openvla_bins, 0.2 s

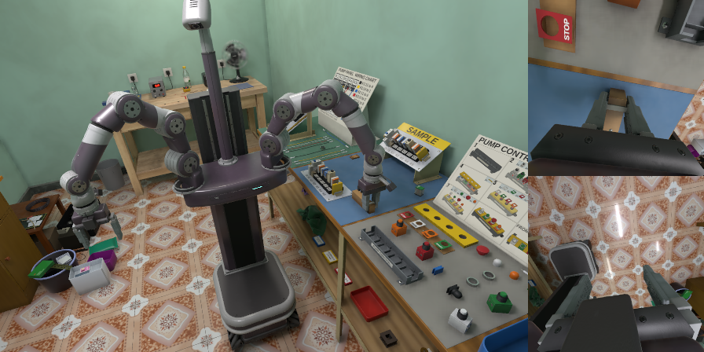R -539 212 1007, 10 86 51, -95 24 -21, 94. L 421 116 1194, 10 86 51, -95 24 -22, 32. Base. Camera 776, -10 -86 -51

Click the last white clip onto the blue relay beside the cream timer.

128 128 128 128 128 128 255 128 125 126 128 128 128 59 128 128 128
